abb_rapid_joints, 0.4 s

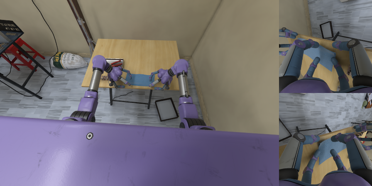R joints 20 -3 73 71 -114 -5, 597 -78 35, 0 59 -81, 71 58 41, 59, tips 0 -40 179, 39 0 179, 0 39 179, -40 0 178. L joints 20 5 73 79 -115 -6, 598 149 36, 0 -59 -81, -71 57 -41, 69, tips 0 44 179, 43 0 179, 0 -44 179, -44 -1 178. Camera 85 4 791, 48 3 -88, 7 -100 0
T_ROB_R: MoveAbsJ [20.2,-2.6,73.4,70.7,-113.5,-4.9], vmax, fine, tool0;
T_ROB_R: g_MoveTo 59.0;
T_ROB_R: Set_thumb [0.0,-40.0,178.7];
T_ROB_R: Set_index [38.9,0.1,178.8];
T_ROB_R: Set_middle [0.1,38.6,179.3];
T_ROB_R: Set_ring [-39.9,0.3,178.4];
T_ROB_L: MoveAbsJ [20.2,5.2,73.5,78.9,-114.9,-5.6], vmax, fine, tool0;
T_ROB_L: g_MoveTo 68.8;
T_ROB_L: Set_thumb [0.0,44.2,178.5];
T_ROB_L: Set_index [43.3,0.0,178.8];
T_ROB_L: Set_middle [-0.1,-44.2,179.3];
T_ROB_L: Set_ring [-43.6,-0.7,178.4];

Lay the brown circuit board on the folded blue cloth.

T_ROB_R: MoveAbsJ [19.7,-2.7,77.5,73.2,-118.0,-0.6], vmax, fine, tool0;
T_ROB_R: g_MoveTo 60.3;
T_ROB_R: Set_thumb [0.0,-39.5,178.7];
T_ROB_R: Set_index [39.4,-0.2,179.0];
T_ROB_R: Set_middle [0.3,40.0,179.3];
T_ROB_R: Set_ring [-39.6,0.3,178.8];
T_ROB_L: MoveAbsJ [20.0,5.9,78.8,83.2,-120.9,1.1], vmax, fine, tool0;
T_ROB_L: g_MoveTo 72.9;
T_ROB_L: Set_thumb [0.0,46.1,178.7];
T_ROB_L: Set_index [46.1,0.0,178.6];
T_ROB_L: Set_middle [-0.3,-46.3,179.2];
T_ROB_L: Set_ring [-46.7,0.6,178.8];
